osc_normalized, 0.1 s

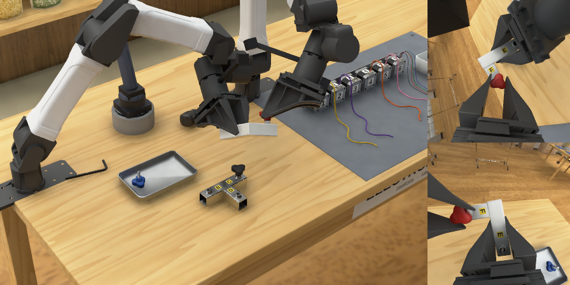R 325 61 145, 84 -31 -45, -14 -92 36, 25. L 334 117 168, 20 -66 -72, -54 53 -65, 29. Camera 1216 -700 986, -63 49 -60, 60 80 2

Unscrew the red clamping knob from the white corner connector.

[0.000, 0.000, 0.000, -0.004, 0.001, 0.003, 0.61, 0.000, 0.000, 0.002, -0.165, 0.100, 0.223, 0.31]
